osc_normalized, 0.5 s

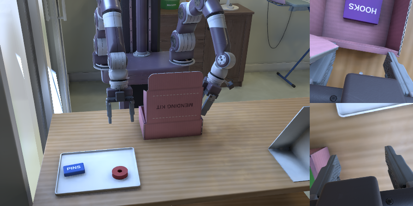R 495 -162 853, 26 0 -97, -2 -100 0, 74. L 431 174 843, -1 -41 -91, -100 1 0, 80. Base. Camera 1639 -242 1514, -87 16 -46, 18 98 1

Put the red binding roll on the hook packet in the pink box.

[0.704, -0.096, -0.102, -0.002, -0.068, -0.001, -0.57, 0.002, 0.000, -0.001, 0.000, 0.000, 0.000, -0.71, 0.000, 0.000, 0.000]
